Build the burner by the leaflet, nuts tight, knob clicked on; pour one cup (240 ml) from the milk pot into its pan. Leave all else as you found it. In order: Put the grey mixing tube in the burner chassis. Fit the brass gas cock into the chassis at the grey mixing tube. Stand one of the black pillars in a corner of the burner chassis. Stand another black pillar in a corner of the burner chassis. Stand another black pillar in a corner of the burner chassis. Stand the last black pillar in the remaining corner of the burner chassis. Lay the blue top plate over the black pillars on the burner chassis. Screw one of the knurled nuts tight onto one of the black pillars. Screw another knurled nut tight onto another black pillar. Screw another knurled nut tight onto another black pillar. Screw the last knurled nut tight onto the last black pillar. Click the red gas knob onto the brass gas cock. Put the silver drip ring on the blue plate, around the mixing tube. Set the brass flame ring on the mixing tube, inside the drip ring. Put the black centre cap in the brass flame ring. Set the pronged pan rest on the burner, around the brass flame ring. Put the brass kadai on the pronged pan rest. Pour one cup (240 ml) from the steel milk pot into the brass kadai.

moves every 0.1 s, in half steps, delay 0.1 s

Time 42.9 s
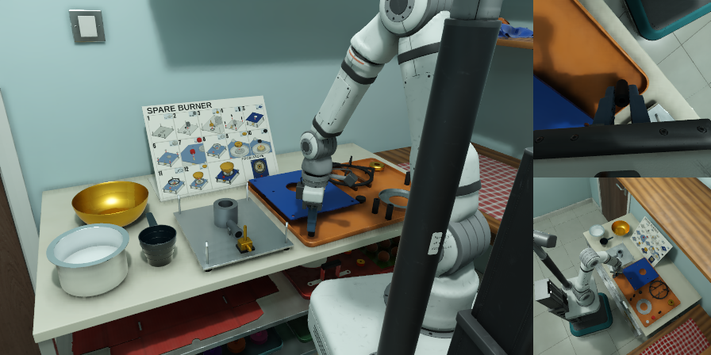C525 R532634467500600500479500402017e561499425

R490396505
R474398508
R440430515
R409466523
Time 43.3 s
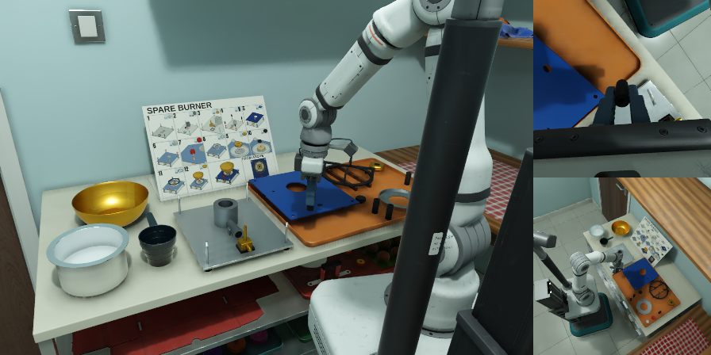C525 R529614468500600500479500402017e570495412

R390496529
R387504530
R388506528
R387508530
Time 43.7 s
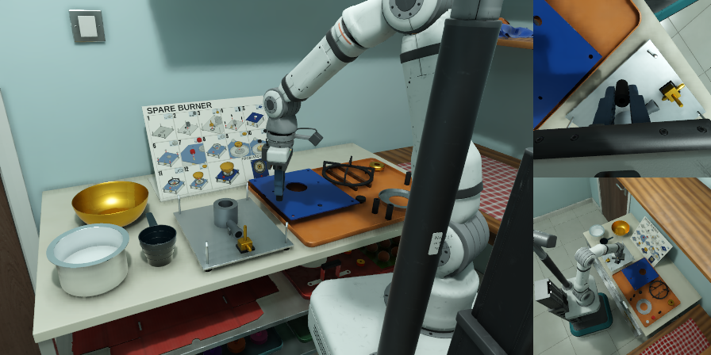C525 R507612474501600500479500402017e560498419

R387508530
R387508530
R388506528
R388508528
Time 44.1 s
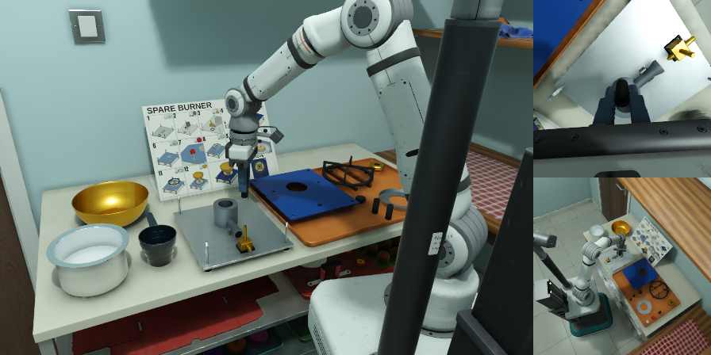C525 R484614480501600499479500402017e546505427

R387506530
R387506530
R388506528
R390508529
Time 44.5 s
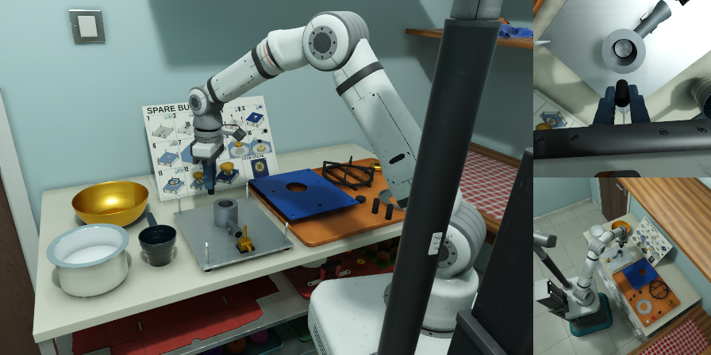C525 R462615485501600499479499402017e531516434

R394506528
R404506525
R428504519
R454502511
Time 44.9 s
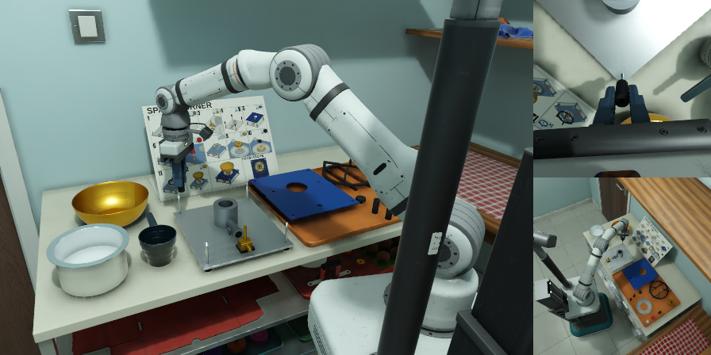C525 R441616491501600499479499402017e516531440

R479500505
hold
R500498500502500501500
hold
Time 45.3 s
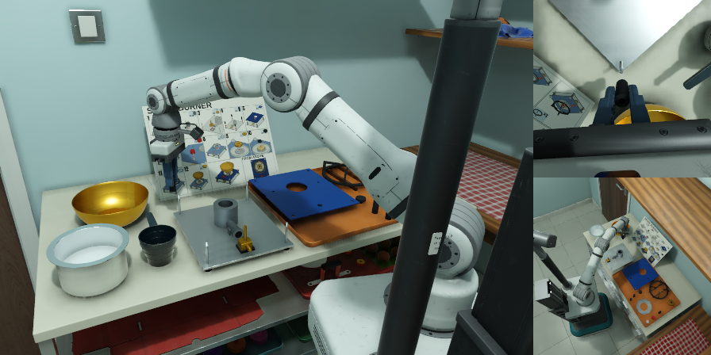C525 R437617492500600499479500402017e512537442

R500498500
R510502497
R526506492504500499500
R531510492509500499500
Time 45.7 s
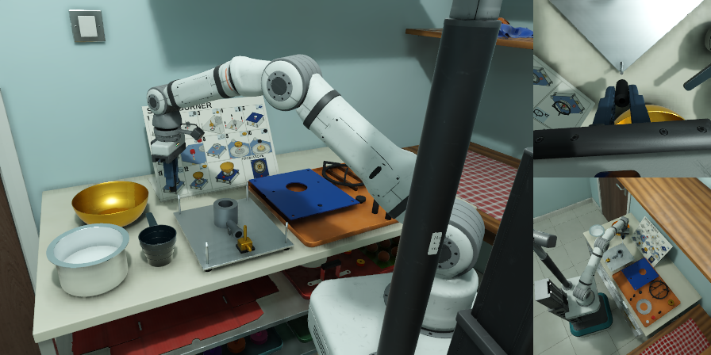C525 R438617491500600500479500402017e513536441

R517512493
R499516497505500498500
R493518502
R496512501
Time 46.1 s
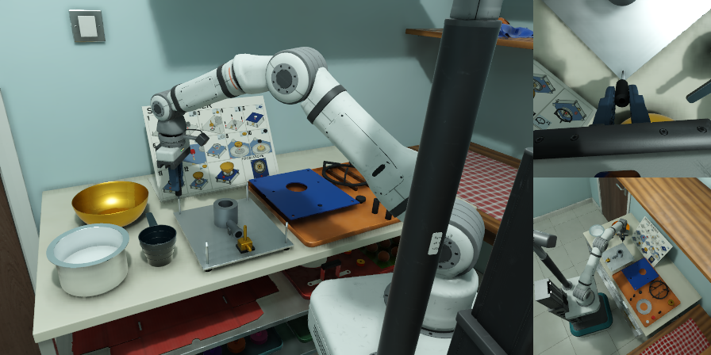C525 R441620490501600505479505402017e515532439

R497506501
hold
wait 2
R499502497
R501506496
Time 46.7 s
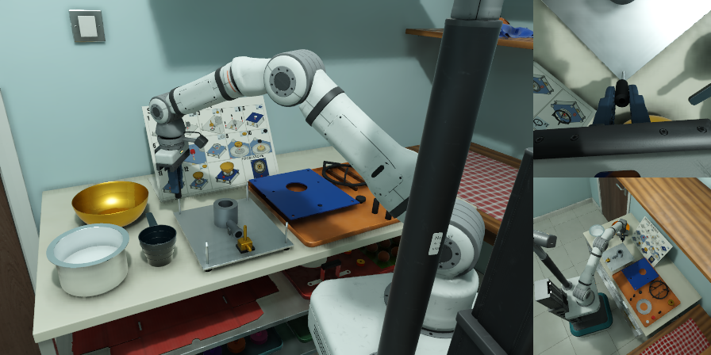C525 R441621490502600505479505402017e514533440

R501512496
R501520498
R500528500493500502500
R499536502490500503500
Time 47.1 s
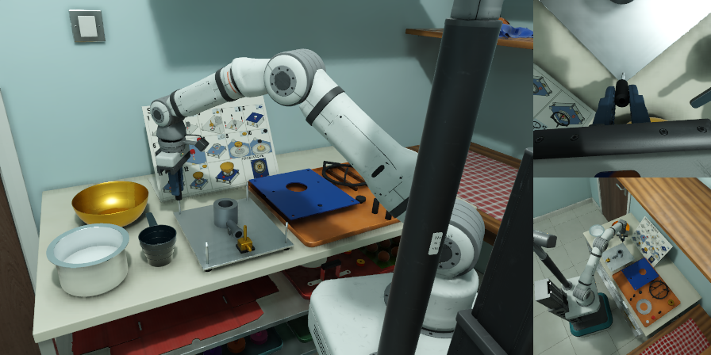C525 R441623490501600506479506402017e514533439

R501542503491500501500
R502544501496500501500
R502538501
R500528500
